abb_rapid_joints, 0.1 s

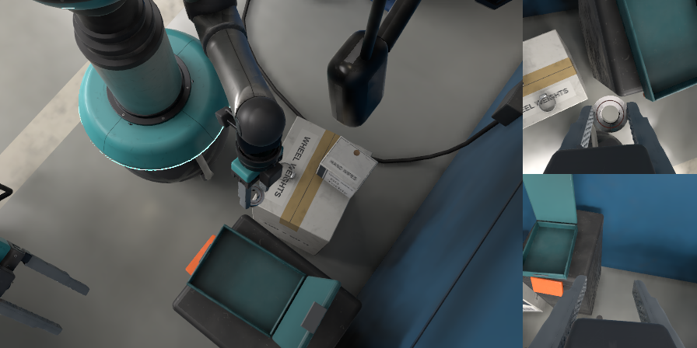R joints 104 46 -136 107 -127 8 -140, 484 -81 734, 47 56 -68, 77 -63 1, 52. L joints -6 -3 11 120 6 -101 28, 322 206 583, 24 -8 -97, 59 -78 21, 38. Torso joints 75. Camera 516 195 1473, -25 3 -97, 13 99 0
T_ROB_R: MoveAbsJ [104.4,45.7,-136.1,106.6,-126.5,7.8,-139.7], vmax, fine, tool0;
T_ROB_R: g_MoveTo 52.3;
T_ROB_L: MoveAbsJ [-6.2,-2.6,11.2,119.7,5.9,-100.6,28.1], vmax, fine, tool0;
T_ROB_L: g_MoveTo 37.8;
Set_torso [75.1];

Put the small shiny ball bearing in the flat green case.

T_ROB_R: MoveAbsJ [104.4,45.7,-136.2,106.6,-126.5,7.7,-139.7], vmax, fine, tool0;
T_ROB_L: MoveAbsJ [3.7,-3.7,5.6,110.3,-5.5,-99.3,34.8], vmax, fine, tool0;
T_ROB_L: g_MoveTo 32.2;
